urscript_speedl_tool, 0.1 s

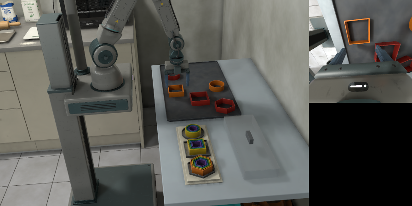R 60 869 1579, 0 100 -1, 100 0 5, 90. Base. Camera 949, -3 52 85, 100 6 0

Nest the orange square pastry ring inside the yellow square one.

speedl(in_tool([0.098, -0.006, 0.051, 0.00, 0.00, 0.00]), a=5)
rq_move(45)
set_base([0.000, 0.000, 0.00])
